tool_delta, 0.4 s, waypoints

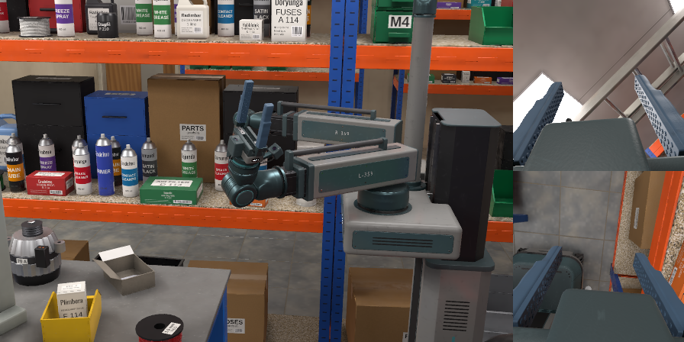R -77 677 2030, -17 99 0, 11 2 99, 80. L 4 221 1218, 18 -93 -33, 43 37 -82, 80. Camera 817, 0 30 96, 100 -1 0

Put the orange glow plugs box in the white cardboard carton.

R461661494499484508500 L500500500500500500500
